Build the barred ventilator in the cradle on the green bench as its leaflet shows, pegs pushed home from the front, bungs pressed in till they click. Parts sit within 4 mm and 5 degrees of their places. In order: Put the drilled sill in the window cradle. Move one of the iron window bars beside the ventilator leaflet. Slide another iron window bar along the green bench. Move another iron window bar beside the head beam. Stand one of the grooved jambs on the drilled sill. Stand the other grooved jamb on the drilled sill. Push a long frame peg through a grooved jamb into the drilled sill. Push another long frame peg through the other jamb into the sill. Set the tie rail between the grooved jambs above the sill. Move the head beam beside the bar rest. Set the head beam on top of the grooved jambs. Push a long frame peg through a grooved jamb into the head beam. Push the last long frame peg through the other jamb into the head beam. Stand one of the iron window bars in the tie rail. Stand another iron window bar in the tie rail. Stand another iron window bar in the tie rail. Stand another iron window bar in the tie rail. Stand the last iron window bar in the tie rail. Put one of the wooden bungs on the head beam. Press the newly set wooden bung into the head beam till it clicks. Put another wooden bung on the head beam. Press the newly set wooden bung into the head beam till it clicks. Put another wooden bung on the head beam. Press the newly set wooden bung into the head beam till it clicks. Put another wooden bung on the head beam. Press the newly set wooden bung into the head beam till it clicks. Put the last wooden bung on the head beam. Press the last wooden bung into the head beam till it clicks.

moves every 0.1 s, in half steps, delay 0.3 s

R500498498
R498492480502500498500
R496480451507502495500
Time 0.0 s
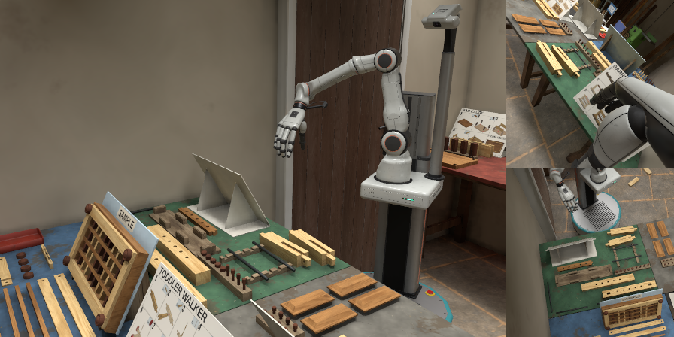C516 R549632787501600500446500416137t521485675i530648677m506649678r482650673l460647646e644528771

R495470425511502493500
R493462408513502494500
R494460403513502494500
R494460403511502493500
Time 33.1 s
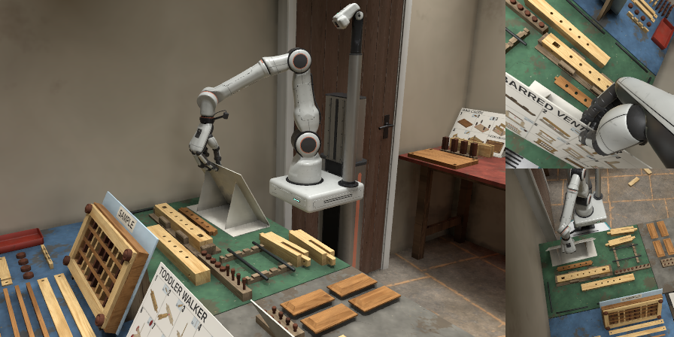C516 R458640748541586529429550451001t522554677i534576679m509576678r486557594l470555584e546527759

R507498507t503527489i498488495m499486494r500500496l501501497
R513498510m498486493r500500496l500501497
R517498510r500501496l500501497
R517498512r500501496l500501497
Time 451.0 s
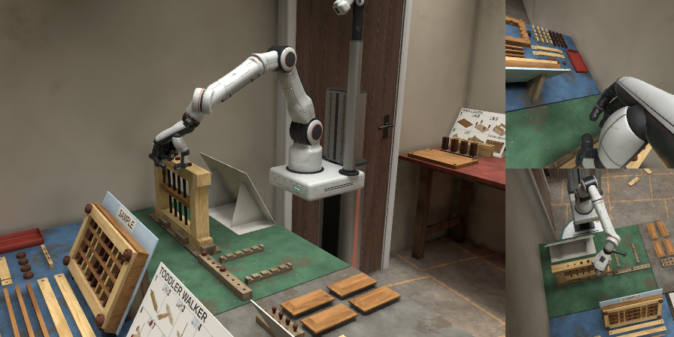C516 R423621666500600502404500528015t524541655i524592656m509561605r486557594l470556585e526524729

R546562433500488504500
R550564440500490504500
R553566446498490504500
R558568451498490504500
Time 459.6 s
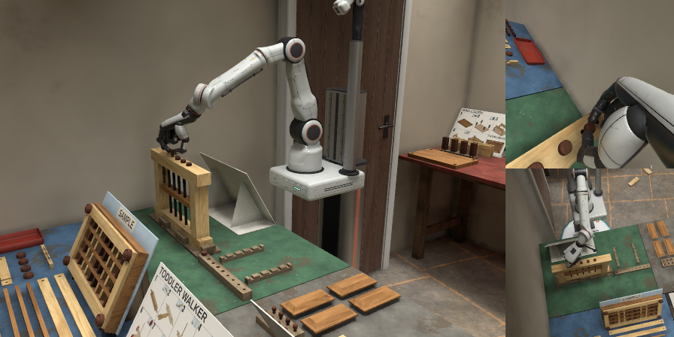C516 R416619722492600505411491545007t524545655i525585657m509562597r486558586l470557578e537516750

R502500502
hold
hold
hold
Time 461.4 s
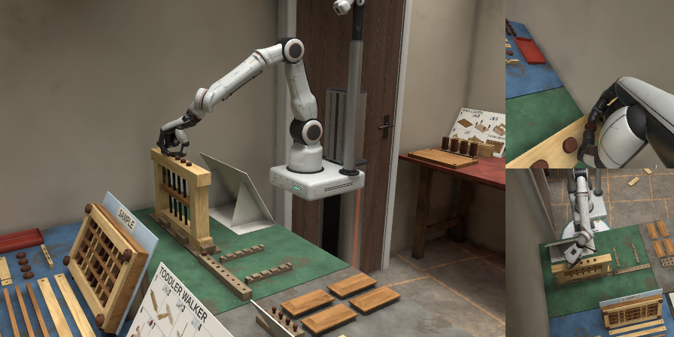C516 R416623722492600505411490545005t525548652i526584657m509564590r486561580l469559573e536516749

R504486502t500499499i500501499
R504472502498500500500t500498500i500502500
R502472502495500491500t500497500i500503499
R500480504492500483500i500504500m500499504r500499502l500499502
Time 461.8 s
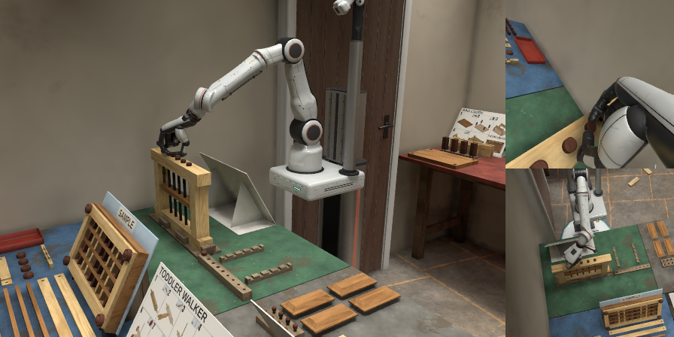C516 R416622722492600505411491545008t525546652i525586657m509564590r486561580l469559573e537516750

R498490502494500487500t500499501i499503500m500499508l500499504
Rt500499502m500498510r500497509l500499505
Rm499500508r500498508l502496505
Rm499500506r500500505l502497505
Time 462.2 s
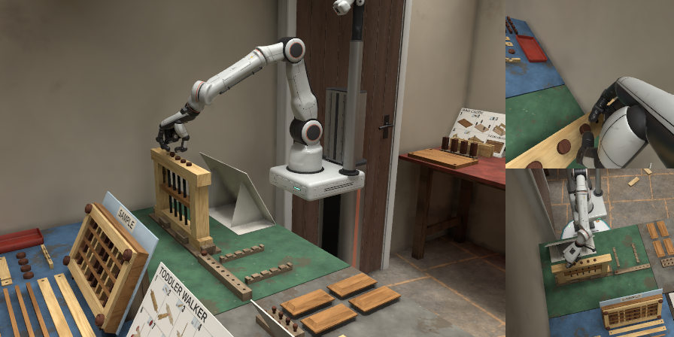C516 R416618723498600501411498546012t525543652i525590656m509563591r486560581l469559573e537516751

Rt499503501i500497500m500500504r500500505l501499506
Rt500505500i501495500m500500503
Ri501495500
Rt500503500i500495500
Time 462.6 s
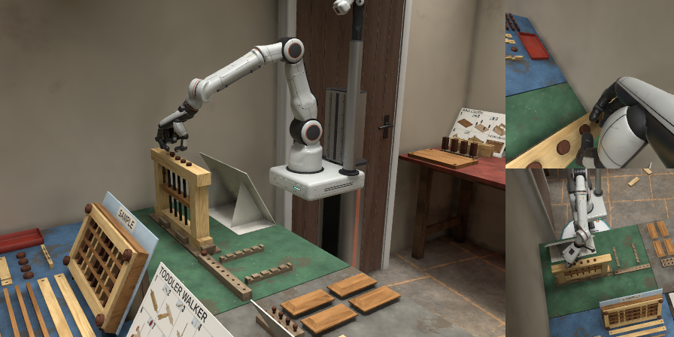C516 R416618722500600500411500546013t525542654i524591657m509562603r486558590l470555580e536516751

Ri500495500
Rt500502500i501495500
Rt500503500i501494500
Rt500504500i500494500
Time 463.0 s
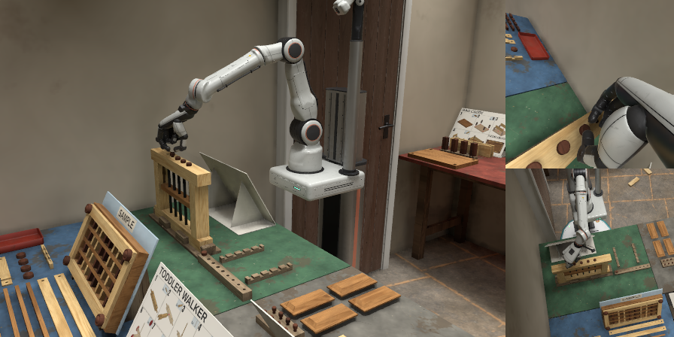C516 R416618722500600500411500546006t525547654i525586657m509562605r486557594l470555584e536516751

Rt500504500i500494500
Rt500504500i501494500
Rt500504500
Rt500504500i500498499
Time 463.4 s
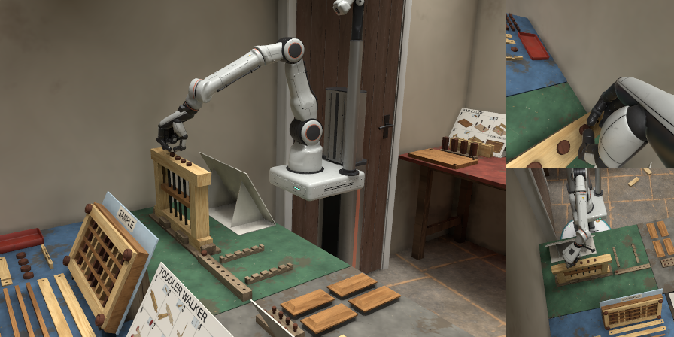C516 R416618722500600500411500546000t524551655i526579657m509562605r486557594l470555584e536516751

Rt500504500
R502504502t500501499i500499499
R502510502t500501498i500497498m500500498r500500498l500500499
R502512500t500501499m500500496r500500496l500501497
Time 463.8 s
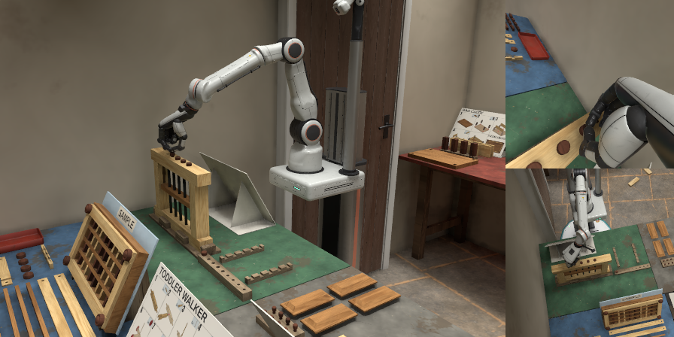C516 R416618722500600500411500546000t524555655i527574657m509562605r486557594l470555584e536516751

R502514500m500500495r500500496l501501496
R502518500500500498500t501503499i501496499m500500496r500501496l501501497
R502524500t501507497i501493497m500500496r500501496l500501497
R502530500t502510496i502490496m500500496r499500496l500501497
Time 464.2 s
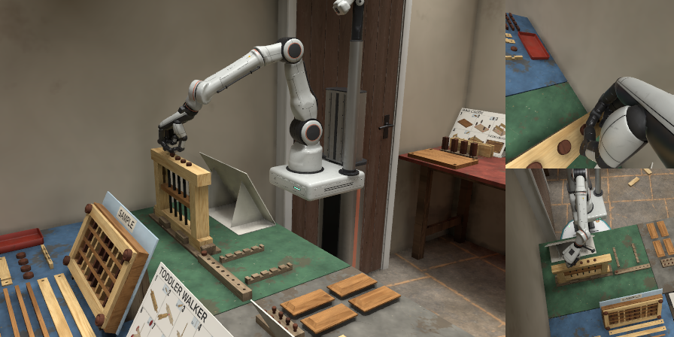C516 R416619722500600500411500546000t524556654i527574656m509562603r486557592l469556583e536516750

R504534500m500500496r499501496l500501497
Ri501492497m500500496r500501496l501501497
Rm500500496r500501496l500501497
Rm500500496r500501496l500501497
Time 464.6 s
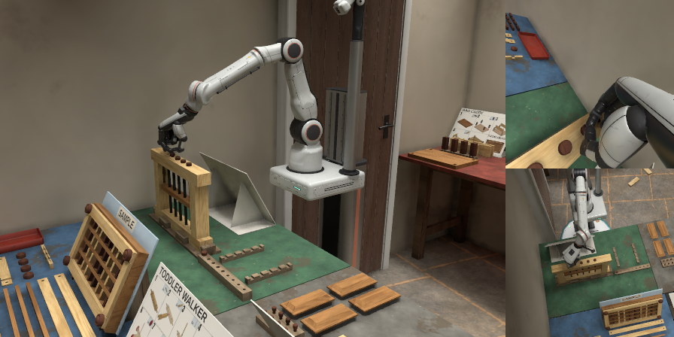C516 R416620722500600500411500546000t524557652i527572654m509562598r486558586l470557578e535516750

Rm500501496l500501497
R504520500t502509497
R504508500t501503499i500499500m500500502r500500502l501499502
R504490500t501492502i498511502m500496506r500499506l502497507
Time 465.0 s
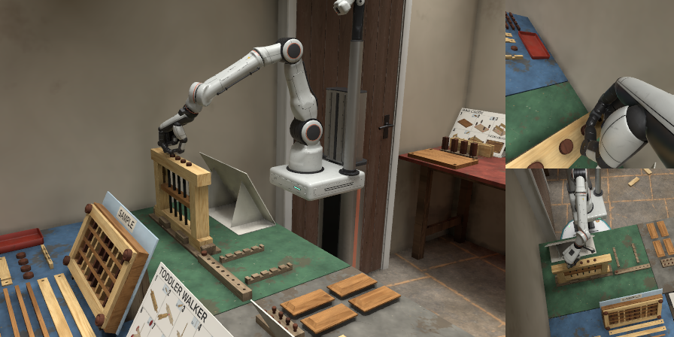C516 R416621722500600500411500546000t524557653i527572654m509562592r486559581l469559574e535516750

R502462498t500485502i497519502m500499509r500498511l501498507
R501436492t500485502i498517501m500500507l500499504
R501442460500502500500t500492501m500500504r500499506l500499502
R503470426t500497500m499501506l500500502
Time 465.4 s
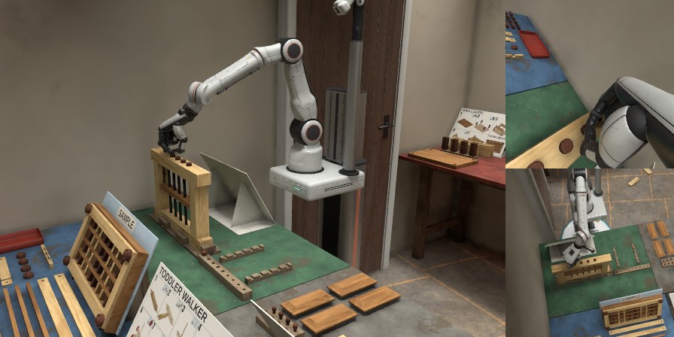C516 R416620722501600500411501546000t524555653i527575655m509561593r486559583l470558576e535516750

R503500406502502500500r500500502l500500502
R504518400504502500500l500500503
R506528402502502500500
R508532402500502502500m500500501
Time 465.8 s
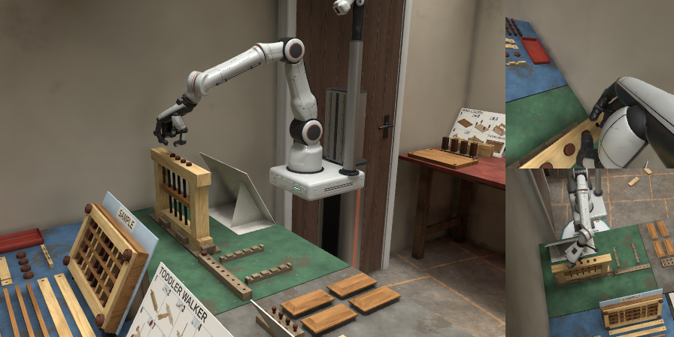C516 R416610714500600500412500547015t524541655i525592656m509561602r486557593l470556581e536516749

R510534404500502502500l501499501
R512534405502502502500
R513538407502502500500
R517542407502502502500
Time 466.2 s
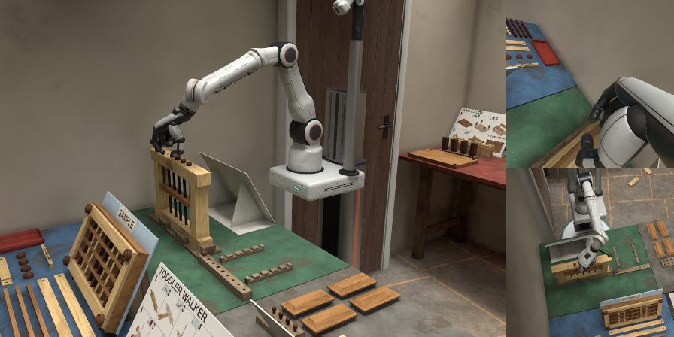C516 R417615692499600503413498549016t524540655i525592656m508562605r486557594l469556584e528521738

R519548412
R521550414502500502500
R524554422502502502500
R530560421502502504500
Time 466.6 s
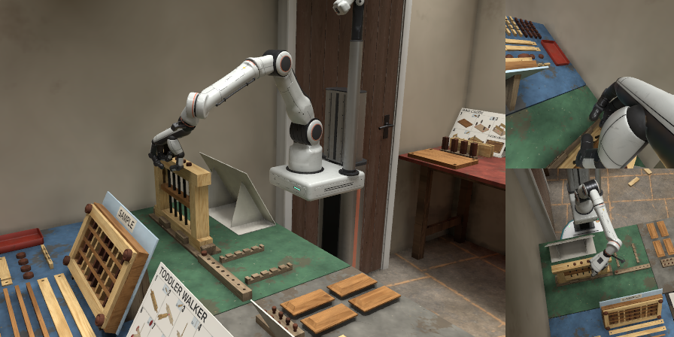C516 R419624671498600505414496551016t524540655i525592656m509562605r486557594l470555585e522528725

R535560426502502504500
R541560430500502504500
R548562435499502506500
R552562440499504506500
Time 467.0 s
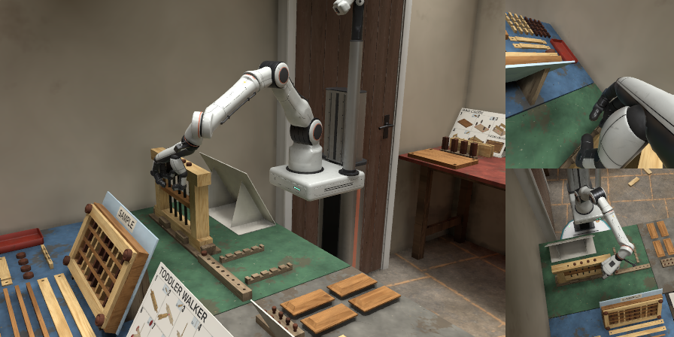C516 R424636653496600508415493552016t524540655i525592656m509562605r486557594l470555585e519538711

R555564448499504506500
R557572461497506506500
R558576483498508504500
R554580503496510502500
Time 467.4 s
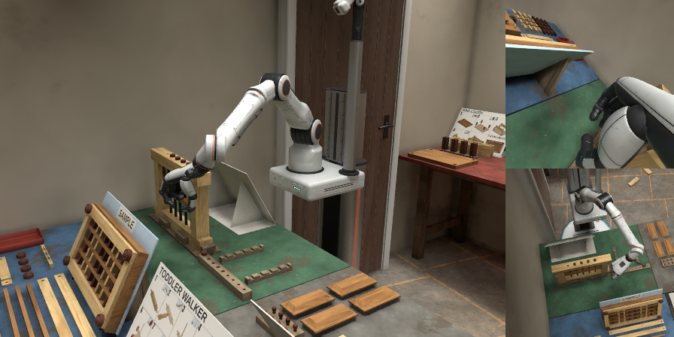C516 R434650638492599510416488554016t524540655i525592656m509562605r486557594l470555585e520549699

R545582530494512499500
R536578549494512497500
R525574557497512494500
R518570555497510494500
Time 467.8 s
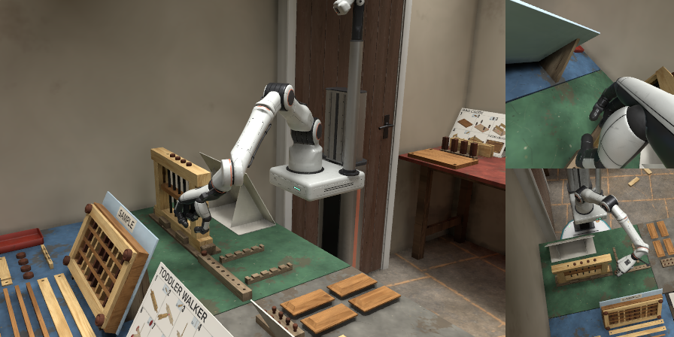C516 R446667632489599509420486559016t524540655i525592656m509562605r486557594l470555585e523556692

R511560540498506496500
R507546523500504498500
R503522510500502498500
hold
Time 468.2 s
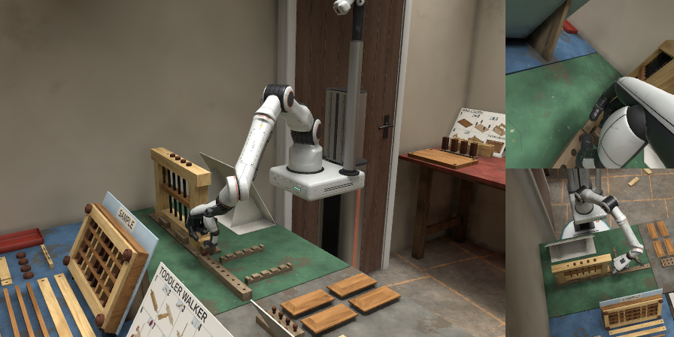C516 R452684643492599506426490566016t524540655i525592656m509562605r486557594l470555585e522557691

R500498502
hold
R500500502
R501510506
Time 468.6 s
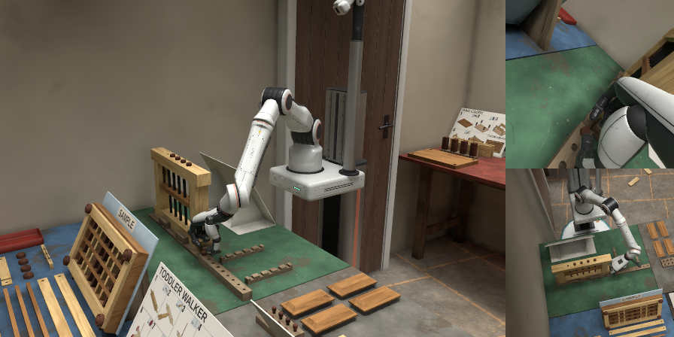C516 R453690646494600506427491567016t524540655i525592656m509562605r486557594l470555585e521559691

R501520508500498500500
R501524506
R502520504
R502512504
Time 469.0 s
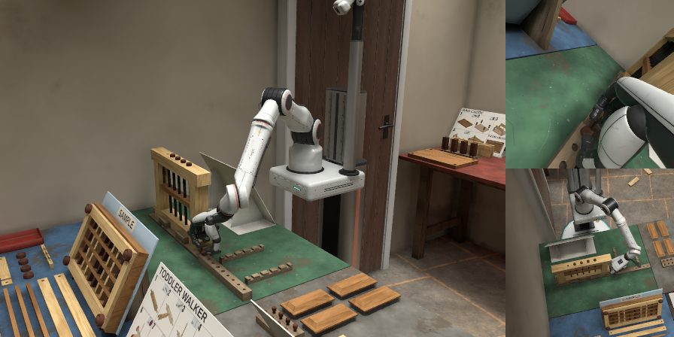C516 R454692646494600507427491567016t524540655i525592656m509562605r486557594l470555585e521560690

hold
hold
Rt500504500i500495500
hold
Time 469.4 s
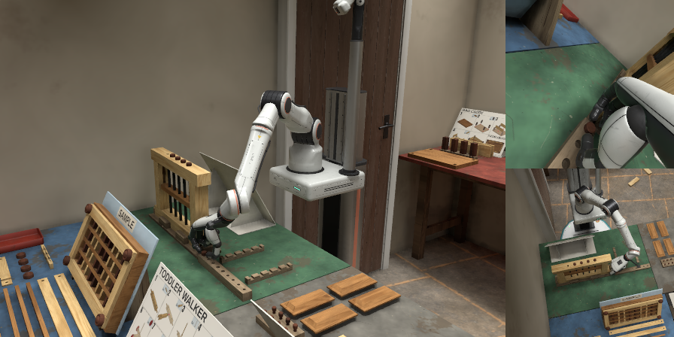C516 R454696647494600507426491567015t524541654i525592656m509562605r486557594l470555585e520562689

Ri500495500
Rt501502501i501495500
Ri501495500
Rt500502501i500495500
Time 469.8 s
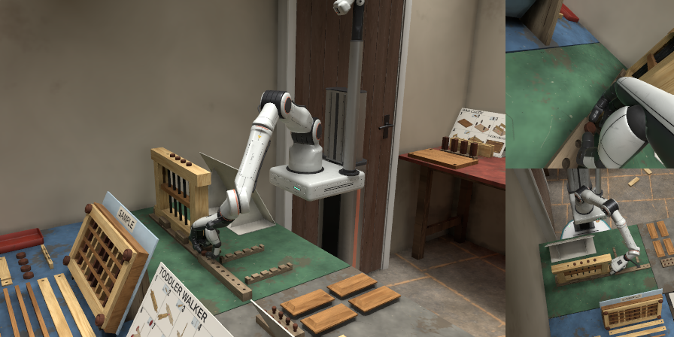C516 R454696647494600506426491567010t524544654i525589657m509562605r486557594l470555585e520562689

Rt501499500i500499499
Rt500500499i500499498m500500497r500501497l500501497
R500498504t501502499i501497498m500500495r500500496
R500492502r500500496l500500496
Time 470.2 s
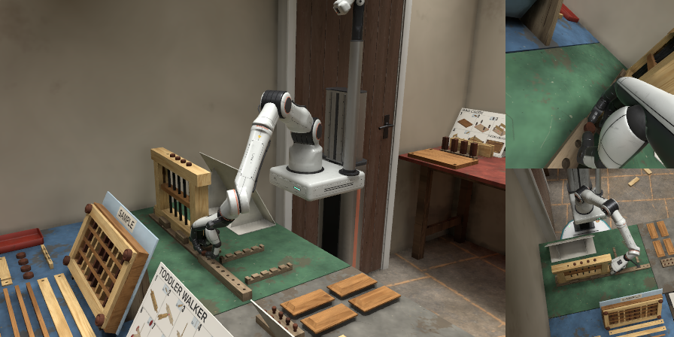C516 R454696647494600506426491567007t524545655i525585657m509562605r486557594l470555585e520562689

R500488502i500498500m500500496r500500496l500501497
R500484502t500503500m500500497l500501497
R502482502m500500497r499501497
R502480502
